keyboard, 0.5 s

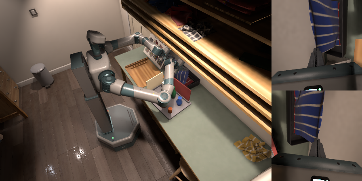R 352 1102 1176, 67 67 33, 60 -74 30, 2. L 257 1101 1363, 67 66 33, -59 75 -30, 2. Base. Camera 1318, -8 75 66, 99 11 0

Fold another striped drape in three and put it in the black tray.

R> d34 f34 w16 k2 j5 L> d34 f34 w17 k3 j5 z2
